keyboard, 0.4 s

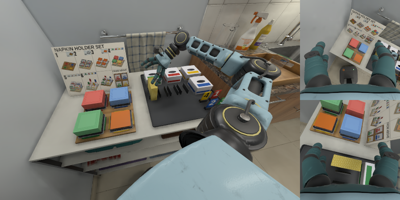R -4 322 473, -71 69 -18, -40 -18 90, 112, tips 18 -72 128, 19 72 128, -19 72 127, -19 -71 128. L -284 -108 195, -37 77 52, 77 -6 63, 112, tips 19 66 131, 19 -66 131, -19 -66 131, -19 66 131. Base. Head -41 49. Camera 503, 0 75 66, 100 0 0

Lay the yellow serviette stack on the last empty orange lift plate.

R> d19 f19 w9 k10 e8 j6
